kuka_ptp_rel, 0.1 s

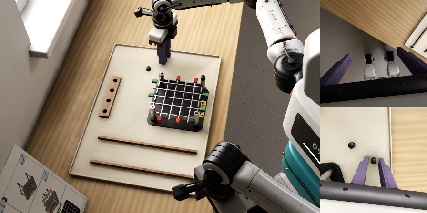R joints 75 111 -82 87 -84 84 -151, 229 -675 22, 0 0 -100, -80 -61 0, 28. L joints 128 11 -100 76 -53 97 -116, 441 24 263, 0 0 -100, 0 -100 0, 128. Torso joints 261. Camera 704 362 1260, -24 -55 -80, -90 44 -4

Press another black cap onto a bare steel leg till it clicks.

R: PTP_REL {A1 0.35, A2 -0.13, A3 -0.43, A4 -0.13, A5 -0.12, A6 -0.09, A7 -0.02}
R: GRIP(28.6)
